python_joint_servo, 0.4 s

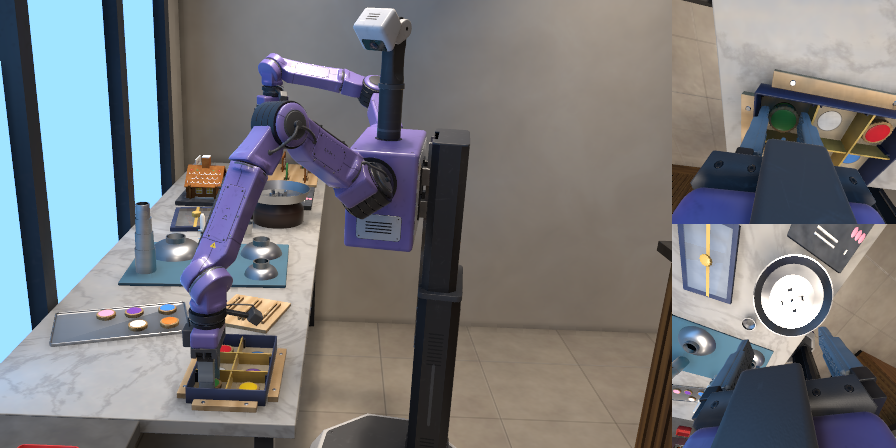R joints 157 61 35 88 74 123 -167, 477 -436 312, 0 0 -100, -66 -75 0, 94. L joints 143 34 -49 98 26 -41 -49, 305 625 27, 0 0 -100, 17 -99 0, 42. Torso joints 708. Base. Camera -119 1708 723, 16 -94 -31, -98 -18 3
right.servo_j([2.740, 1.069, 0.608, 1.537, 1.289, 2.143, -2.910])
right.gripper.move(0.094)
left.servo_j([2.500, 0.591, -0.851, 1.719, 0.454, -0.708, -0.854])
left.gripper.move(0.042)
torso.move(0.708)
base.move(0.000, 0.000, 0.000)

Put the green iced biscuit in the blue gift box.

right.servo_j([2.741, 1.068, 0.608, 1.536, 1.289, 2.144, -2.910])
left.servo_j([2.486, 0.604, -0.842, 1.710, 0.454, -0.699, -0.867])
left.gripper.move(0.045)
